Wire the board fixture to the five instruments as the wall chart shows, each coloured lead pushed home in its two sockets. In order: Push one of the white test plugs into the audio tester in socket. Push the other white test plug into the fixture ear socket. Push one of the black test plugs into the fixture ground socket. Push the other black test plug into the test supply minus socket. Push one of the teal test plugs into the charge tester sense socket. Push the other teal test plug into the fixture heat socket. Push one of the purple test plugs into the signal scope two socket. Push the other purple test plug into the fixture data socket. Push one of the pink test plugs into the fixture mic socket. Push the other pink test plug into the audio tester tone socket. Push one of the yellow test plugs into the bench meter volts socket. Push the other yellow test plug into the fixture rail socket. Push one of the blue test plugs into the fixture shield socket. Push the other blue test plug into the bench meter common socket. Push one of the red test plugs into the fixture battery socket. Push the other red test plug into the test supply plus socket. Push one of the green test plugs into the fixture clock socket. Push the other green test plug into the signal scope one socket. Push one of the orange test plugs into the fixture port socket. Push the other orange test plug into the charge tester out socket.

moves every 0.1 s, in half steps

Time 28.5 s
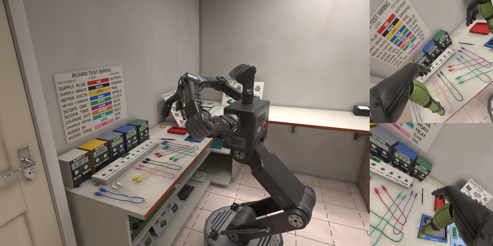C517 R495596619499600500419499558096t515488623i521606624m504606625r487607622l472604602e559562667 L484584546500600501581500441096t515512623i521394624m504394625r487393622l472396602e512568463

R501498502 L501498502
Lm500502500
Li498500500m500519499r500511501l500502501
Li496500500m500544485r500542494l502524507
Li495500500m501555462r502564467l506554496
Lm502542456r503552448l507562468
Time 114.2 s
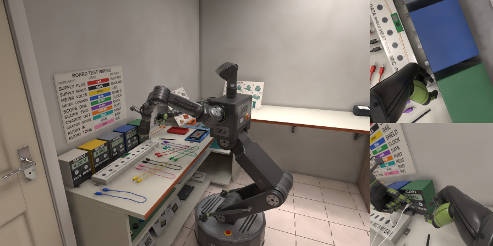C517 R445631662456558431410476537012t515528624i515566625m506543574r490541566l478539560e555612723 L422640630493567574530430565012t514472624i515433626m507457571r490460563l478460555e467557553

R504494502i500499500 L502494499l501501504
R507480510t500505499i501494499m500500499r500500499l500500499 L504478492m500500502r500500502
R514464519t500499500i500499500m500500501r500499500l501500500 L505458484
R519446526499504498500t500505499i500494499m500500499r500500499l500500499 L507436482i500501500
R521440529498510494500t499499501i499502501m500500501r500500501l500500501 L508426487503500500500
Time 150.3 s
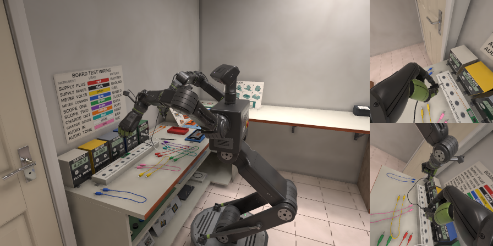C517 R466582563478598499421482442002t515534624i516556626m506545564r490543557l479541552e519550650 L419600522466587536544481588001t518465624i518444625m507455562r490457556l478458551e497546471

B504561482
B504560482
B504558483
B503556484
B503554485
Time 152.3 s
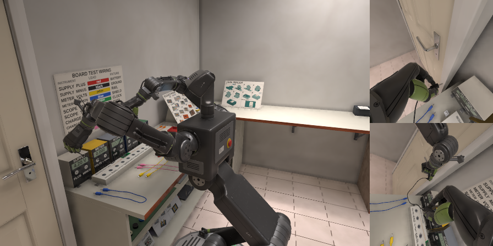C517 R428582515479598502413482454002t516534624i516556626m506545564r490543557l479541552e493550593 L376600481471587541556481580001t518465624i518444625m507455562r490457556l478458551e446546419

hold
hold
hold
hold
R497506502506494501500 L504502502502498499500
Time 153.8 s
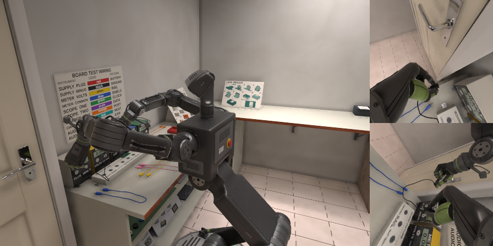C517 R405610515450585517457493410001t516535624i516556625m506545563r489543556l478542551e481569591 L377619479479581555539456580001t518465624i518444625m507455562r490457556l478458551e441556413

R464564502515468524500 L505540496516492488500
R468562501513470525500 L504540495515492489500
R474562502512472526500e490566507 L504542495513492488500
R476566505511474525500e492582509 L506546495517490485500
R480568503510480520500t501514496i502486495e492588503 L505548494518488484500
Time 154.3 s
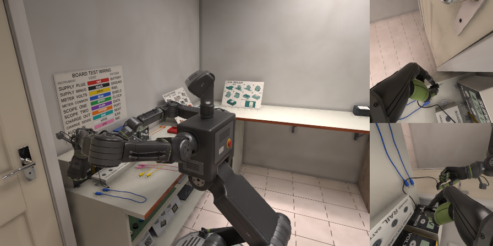C517 R395628515429570511483498402001t516535624i516556625m506545563r489543556l478542551e478586593 L378631478484574565526439575001t518465624i518444625m507455562r490457556l478458551e440566409

R487554499507490512500t501509498i501491497 L504538495515490487500
R497538500t501507498i501493498 L505528496510494490500
R501516502 L504512499
R503502500498500501500m500500501l500499501 L503500500502500499500
hold
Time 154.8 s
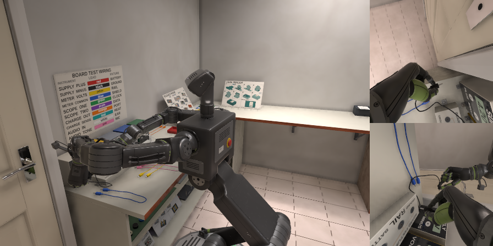C517 R394635515426567510486499401002t516534624i516557626m506545563r489543556l478542551e478596593 L378637478486571569519433572001t518465624i518444625m507455562r490457556l478458551e439572407

hold
hold
R500502503t500508498i501491497
R498510507m500500499l501501500e502522499 L503498500
R494518509503500500500i502490497l501501499e500536497 Le500506500
R493522510502500503500
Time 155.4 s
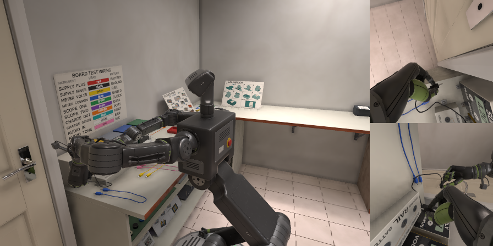C517 R392639517426567511486500401002t515534624i516556626m506545563r489543556l478542551e478600593 L378637478486571569519433572001t518465624i518444625m507455562r490457556l478458551e439571407

R498518507
R500508503501500502500
R501504502t501509497i501491497
hold
hold
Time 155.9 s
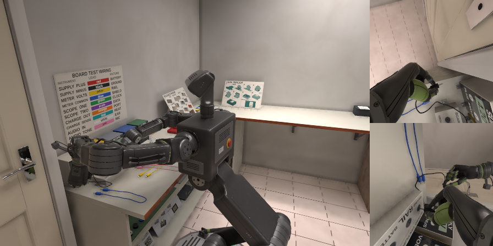C517 R391641517426566511486501401002t516534624i516556626m506545563r489543556l478542551e478602593 L378637478486571569519433572001t518465624i518444625m507455562r490457556l478458551e439572407

hold
hold
R502500499
R503502498
R503504498
R503504500
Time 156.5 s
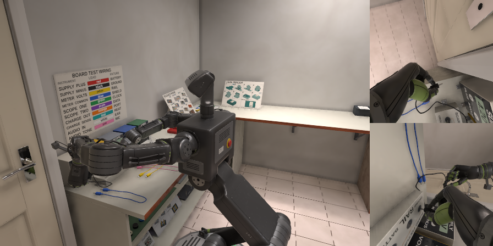C517 R391642517426566511486501401002t516534624i516556626m506545563r489543556l478542551e478603592 L378637478486571569519433572001t518465624i518444625m507455562r490457556l478458551e439572407

R503504500
R503504500 Lt502483494i501515495
hold
hold
hold
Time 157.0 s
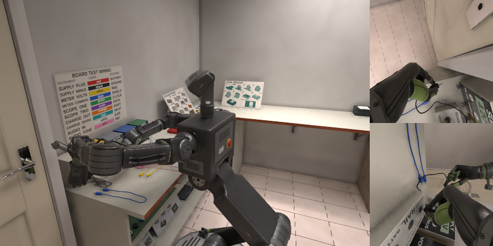C517 R392643517426566511486501401002t515534624i516556626m506545563r489543556l478542551e478603592 L378637478486571569519433572001t518464624i518443626m507455562r490457556l478458551e439572407

R501502504t502511497i501489496
R500506507t503517494i503484493
R502506506t503520493i503481492
R501506504t503524491i504478490 Lt501485494i501516493
R502506503t504527489i505474487
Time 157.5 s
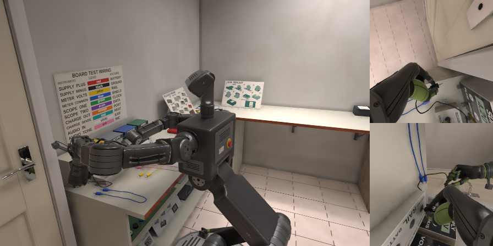C517 R391644517425566511486501401000t515535624i516556625m506545563r489543556l478542551e478604593 L378637478486571569519433572001t518465624i517443626m507455562r490457556l478458551e439572407

R504506502t504530486i506471484
R505506504t506533484i507467481
R505506504t506536481i508464478
hold
R501506504
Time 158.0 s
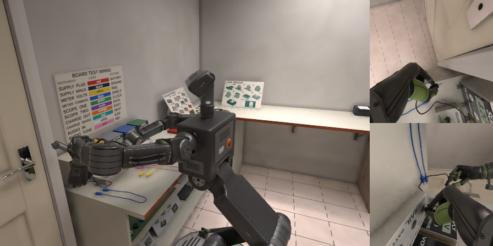C517 R392645517425566511486500401000t516536624i516556625m506545563r489543556l478542551e479605593 L378637478486571569519433572001t518465624i517443626m507455562r490457556l478458551e439572407

R498508507
hold
R500510507
R502510506
hold
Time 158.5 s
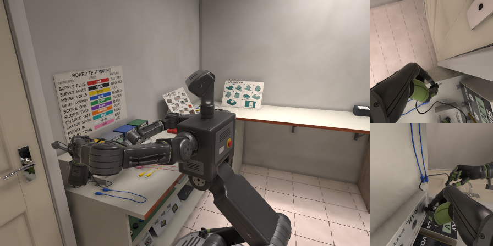C517 R392645517425565511486500401000t515536624i516556625m506545563r489543556l478542551e479605593 L378637478486571569519433572001t518465624i517443626m507455562r490457556l478458551e439572407

hold
hold
R500512507
R500514510
R500516510
R499518508 Lt500485495
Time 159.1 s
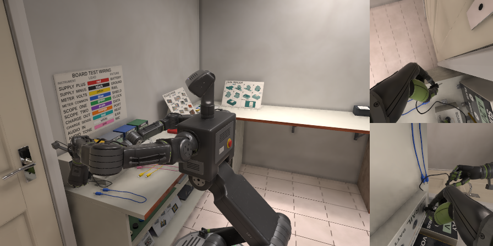C517 R392645518425565510486500401000t515536623i516556625m506545563r489543556l478542551e479605593 L379637478486571569519433572001t518465624i517443626m507455562r490457556l478458551e439572407

R500518507t506534482
R502518506
R502518509
R502516509
R503512510
R501512512
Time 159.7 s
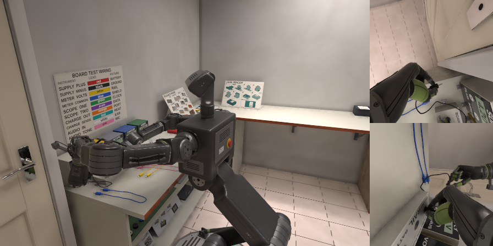C517 R392646518425565510486500401000t515537623i516557626m506545563r489543556l478542551e479606593 L378637478486571569519433572001t517465624i517443626m507455562r490457556l478458551e439572407

hold
R502512509
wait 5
R500508507t504518493i504480491
R499504506t499500500i500499500
R500500503t500498500i500502500
